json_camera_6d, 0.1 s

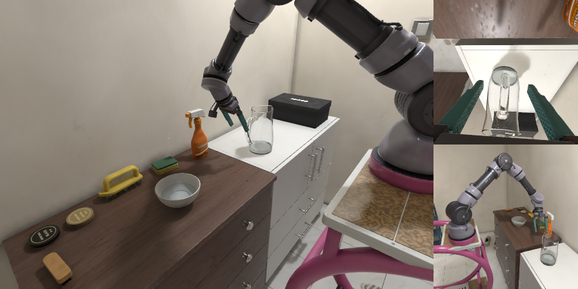R 91 -78 1023, 40 62 68, -66 -32 68, 80. Camera 1367, -4 -89 -45
{"arm": {"position": [0.091, -0.078, 1.023], "rotation": [-0.634, 0.720, -0.282, -0.661, -0.316, 0.681], "gripper": 0.080}}

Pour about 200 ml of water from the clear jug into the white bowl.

{"arm": {"position": [0.078, -0.102, 0.999], "rotation": [-0.662, 0.677, -0.323, -0.657, -0.316, 0.685], "gripper": 0.080}}
